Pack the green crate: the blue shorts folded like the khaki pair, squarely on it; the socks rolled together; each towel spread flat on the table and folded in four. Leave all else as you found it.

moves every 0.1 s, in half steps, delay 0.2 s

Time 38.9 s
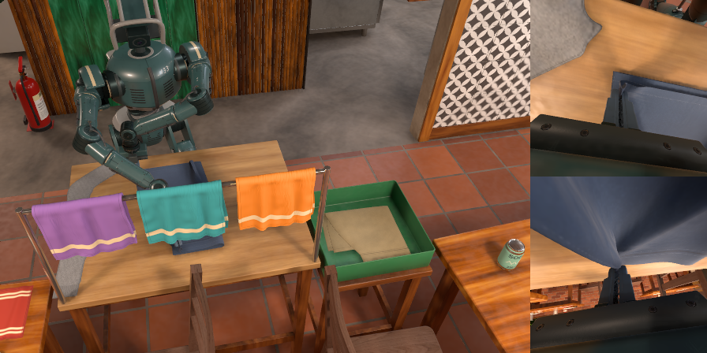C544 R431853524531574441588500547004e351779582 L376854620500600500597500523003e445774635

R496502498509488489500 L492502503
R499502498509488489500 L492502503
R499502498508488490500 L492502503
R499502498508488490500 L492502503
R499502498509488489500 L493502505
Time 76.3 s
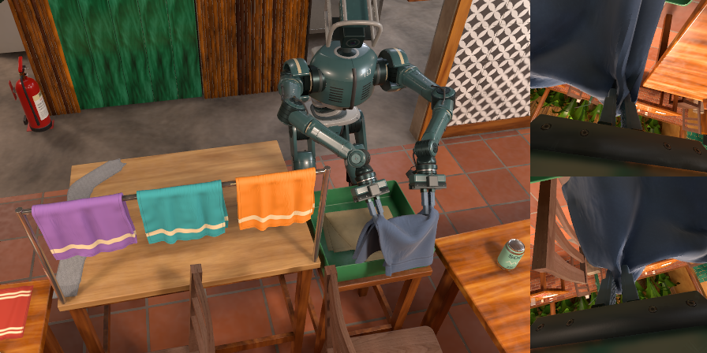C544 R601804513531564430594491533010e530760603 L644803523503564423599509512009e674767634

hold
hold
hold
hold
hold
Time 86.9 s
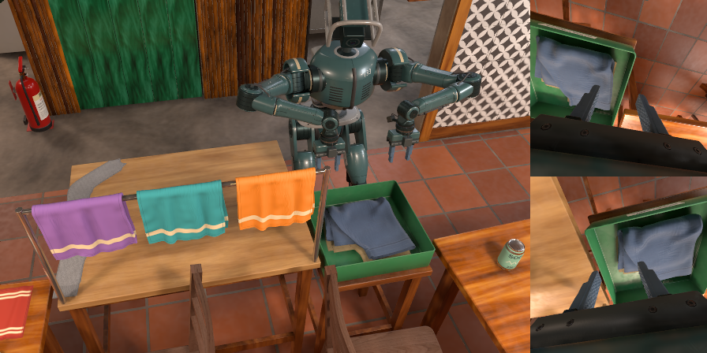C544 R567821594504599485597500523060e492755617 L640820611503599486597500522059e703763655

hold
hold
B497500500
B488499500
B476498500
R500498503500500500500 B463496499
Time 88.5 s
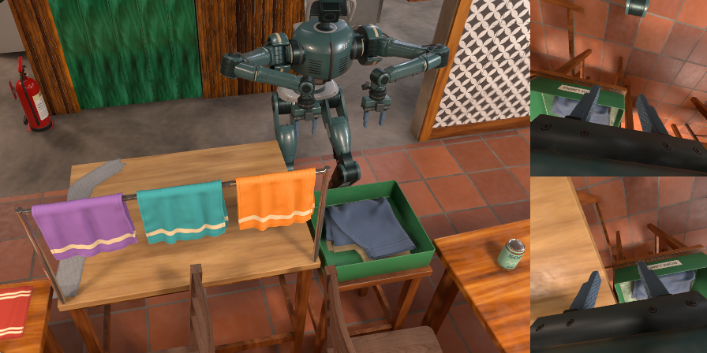C544 R546820651503599486598500522060e472755674 L620819667503599486598500522059e683763711

B479498500
B491499500
B499499500
B501497500
B501495500
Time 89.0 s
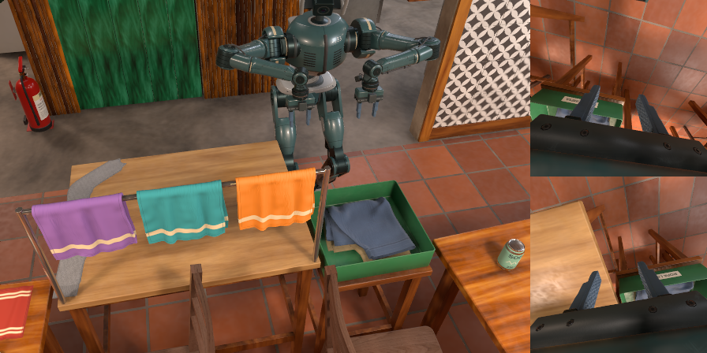C544 R543820660503599486598500522060e469755684 L616819677503599486598500522059e680763721

B500494500
B500492500
B500490500
B500488500
B500486500
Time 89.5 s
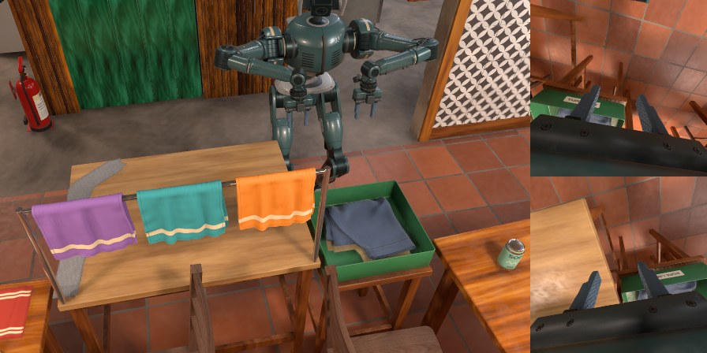C544 R540820659503599486598500522060e465755683 L613819675503599486598500522059e677763720

B500484500
B501483500
B501481500
B501480500
B501478500
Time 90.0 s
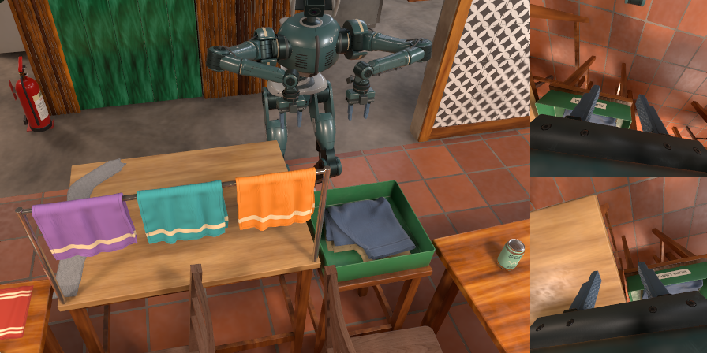C544 R532820657503599486598500522060e457755681 L605819673503599486598500522059e669763717

B501476500
B501475500
B501473500
B501472500
B501470500
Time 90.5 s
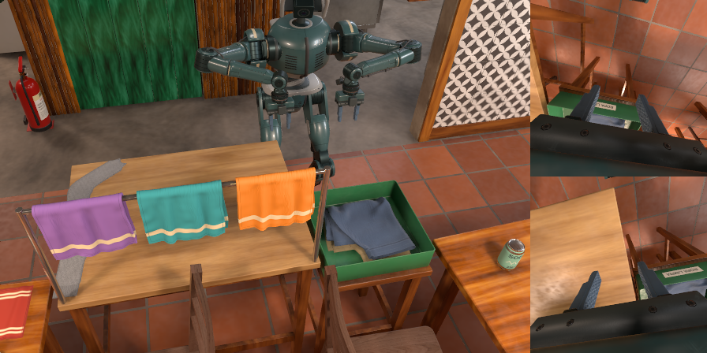C544 R520820654503599486598500522060e445755677 L593819670503599486598500522059e656763714

B502469500
B502468500
B502467500
B501466500
B501464501
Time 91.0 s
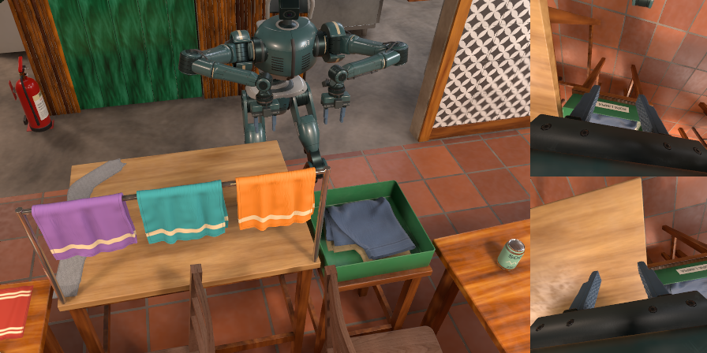C544 R504821649503599486598500522060e430755673 L577819666503599486598500522059e641763710

B501463501
B502462500
B502462500
B502461500
B501460500
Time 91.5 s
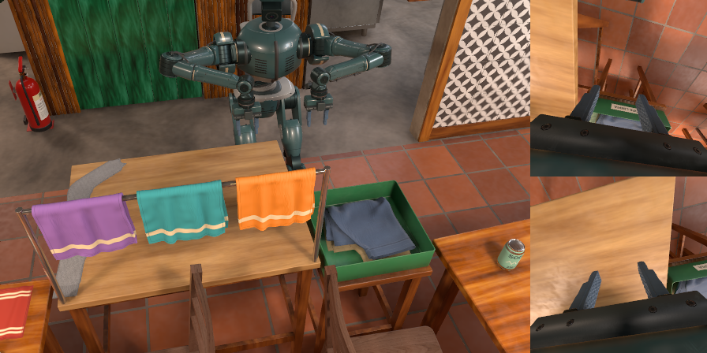C544 R485821644503599486598500522060e411755668 L558819661503599486598500522059e622763705

B502459500
B502459500
B502459500
B501458500
B502457500
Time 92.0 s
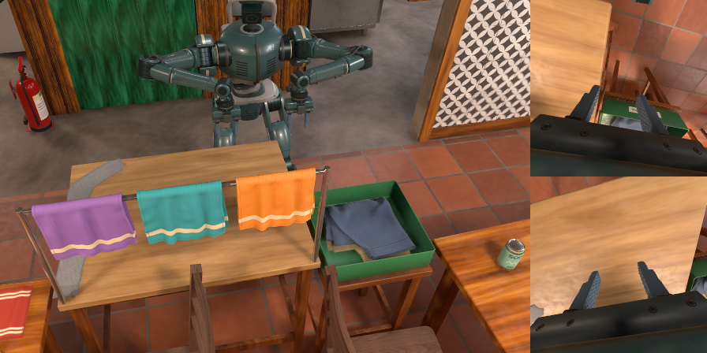C544 R465821638503599486598500522060e391755662 L538819655503599486598500522059e602763699

B502457500
B502457500
B502458500
B502457500
B502457500
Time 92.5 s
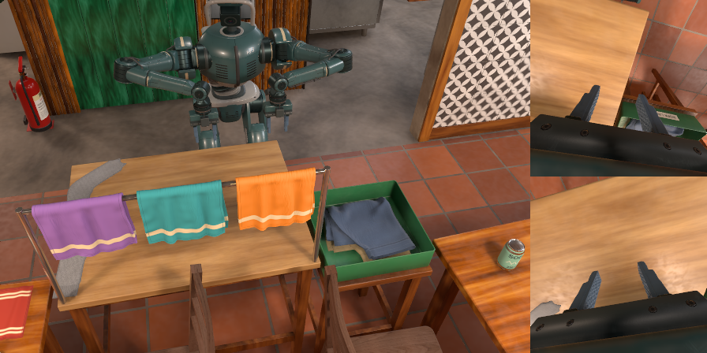C544 R443820633503599486598500522060e369755656 L517819649503599486598500522059e580763693

B501457500
B502458500
B502458500
B502459500
B501459500
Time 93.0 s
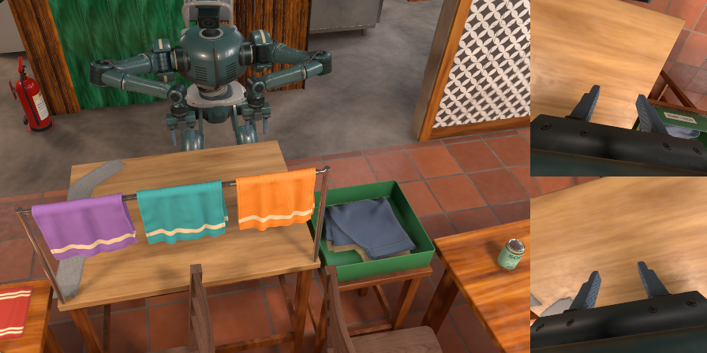C544 R422820627503599486598500522060e348755650 L495819643503599486598500522059e559763687

B502460500
B502460501
B502461501
B501461500
B501462500
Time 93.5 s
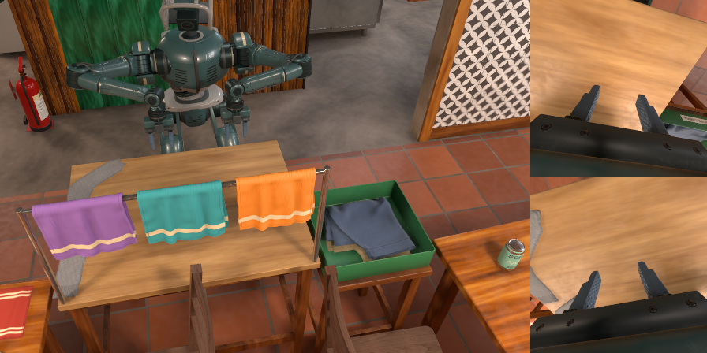C544 R402821621503599486598500522060e328755644 L475819637503599486598500522059e539763682

B502464500
B502465500
B502466500
B501467500
B501468500
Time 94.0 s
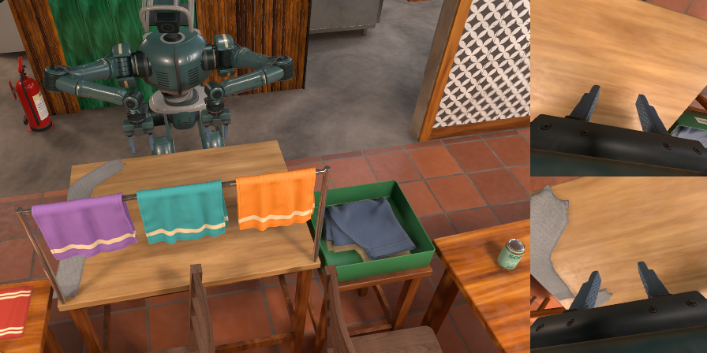C544 R384821616503599486598500522060e309755639 L457819632503599486598500522059e520763677

B501469500
B501470500
B501472500
B501474500
B501475500
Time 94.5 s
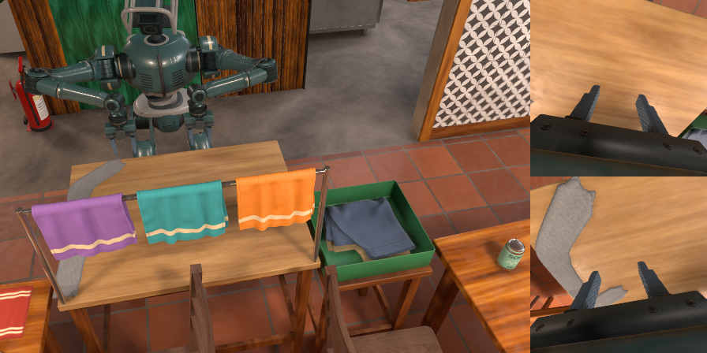C544 R368821612503599486598500522060e294755635 L441819628503599486598500522059e505763673

B501477500
B501478500
B501480500
B501481500
B501483500
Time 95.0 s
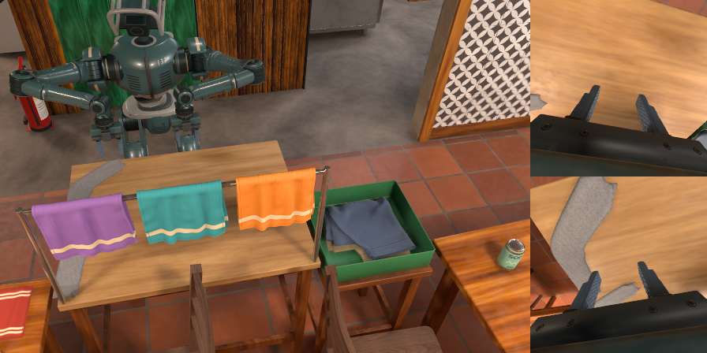C544 R357821609503599486598500522060e282755632 L430819625503599486598500522059e493763669

B501485500
B501487500
B500489500
B500491500
B500492500
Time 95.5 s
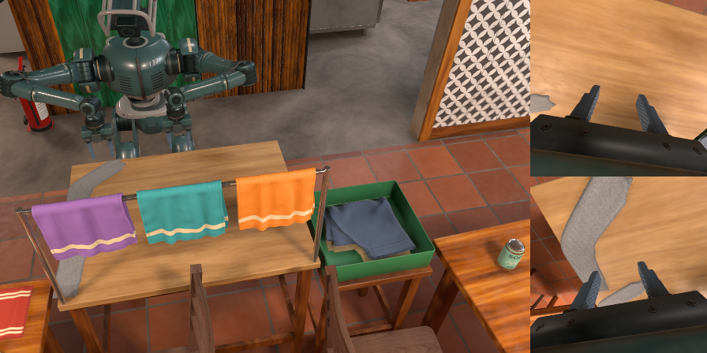C544 R349821606503599486598500522060e275755630 L423819623503599486598500522059e486763667

B501494500
B500496500
hold
hold
hold
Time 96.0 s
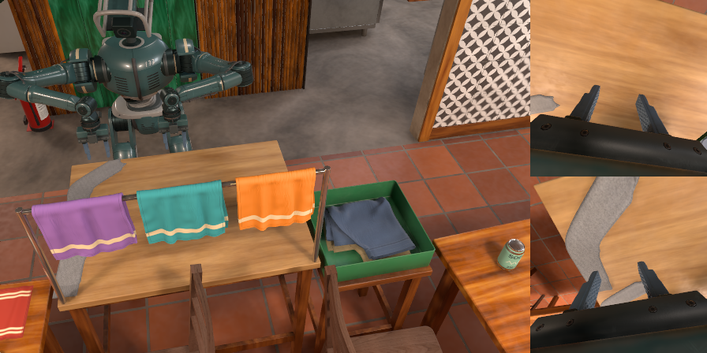C544 R347821606503599486598500522060e272755629 L420819622503599486598500522059e483763667

hold
hold
hold
R502506486502508499500
R505516472502516499496
R508526453503524498500
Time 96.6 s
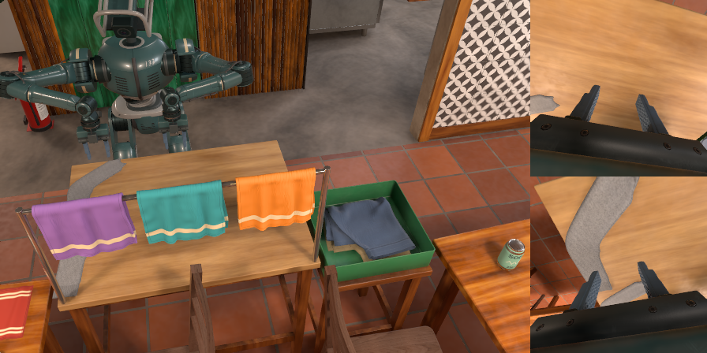C544 R347821605503599486598500520060e273755629 L420819622503599486598500522059e484763667

R510530442504532495497
R511532436504536495500
R512534433504536495500
R512534433502536496500
R512534433502536496496e538514478
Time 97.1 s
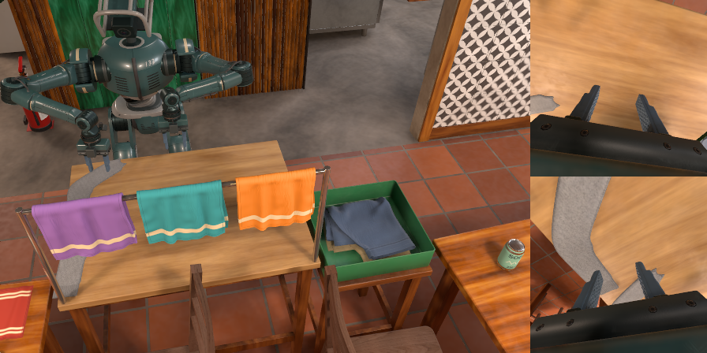C544 R350829590503599489600496493054e280760624 L420819622503599486598500522059e484763667

R513534435504534495500
R513532435504534495500
R513532435504536495500
R512532433502536496495
R510534434502536496500
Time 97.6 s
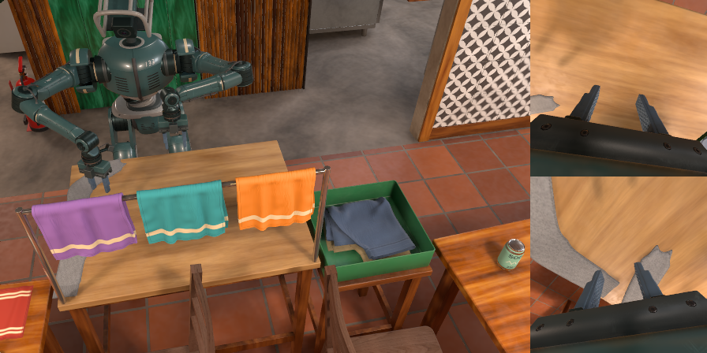C544 R354837573503600492592494461050e291765618 L420819622503599486598500522059e484763667

R511534436504536495500
R513534435504536495500
R513532435502534496497
R509526447502528499500
R507518461502520499500
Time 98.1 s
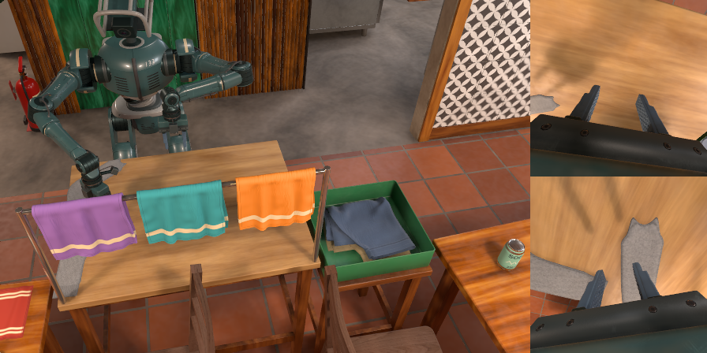C544 R357846556504600494575493434042e305774614 L420819622503599486598500522059e483763667

R503508481500510497500
R501502494499504498500
R499500498
hold
hold
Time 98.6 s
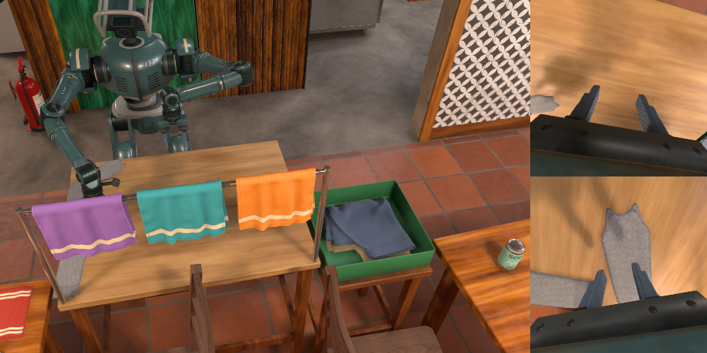C544 R358849551505600495568493427042e312778613 L420819622503599486598500522059e483763667

R498510501
R498522501
R497530502
R498528504
R498528504
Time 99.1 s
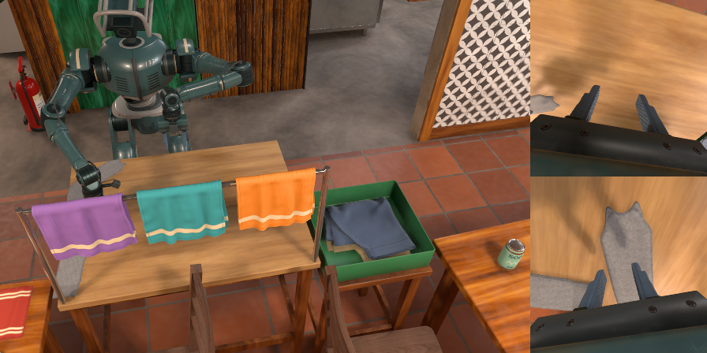C544 R358852551505600495568493427042e312779613 L420819622503599486598500522059e484763667

R498526501
R498516501
hold
hold
hold
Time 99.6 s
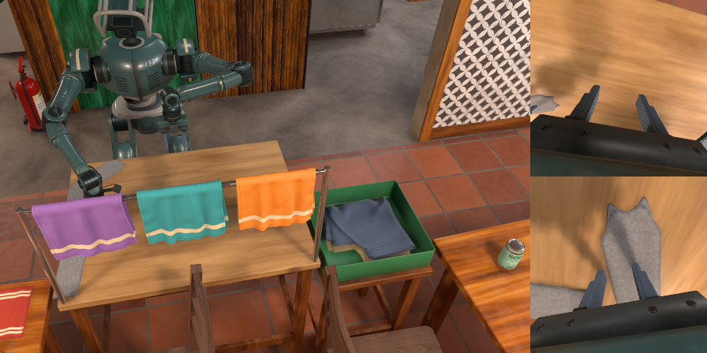C544 R357857552505600495568493427042e312782613 L420819622503599486598500522059e484763667

hold
R500502500
R500504500
R500506500
R502506499
R502506499
R502506499
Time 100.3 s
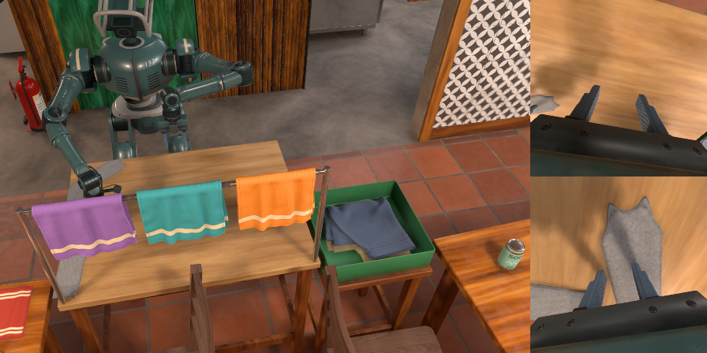C544 R357858552505600495568493427042e312783613 L420819622503599486598500522059e484763667

R500506500
R500506500
hold
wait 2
R500508500501500502500
R500508500502500503500
